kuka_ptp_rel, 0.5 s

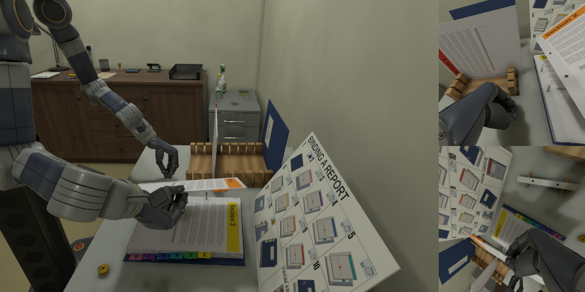R joints 94 19 -39 85 60 -100 74, 388 -404 199, 61 78 -12, 13 -25 -96, 0, tips 16 40 123, 21 54 125, 4 54 125, -13 54 122, -28 50 109. L joints 19 16 -84 81 -10 -55 85, 381 -105 49, -7 -39 -92, -99 -6 10, 0, tips 15 -42 124, 22 -51 126, 4 -49 125, -12 -51 122, -28 -53 109. Torso joints 680. Base. Camera 339 -854 561, 26 84 -48, 96 -29 1

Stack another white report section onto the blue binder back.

R: PTP_REL {A1 -1.07, A2 -1.13, A3 2.73, A4 -14.15, A5 5.29, A6 3.00, A7 -4.25}
L: GRIP(0.3)
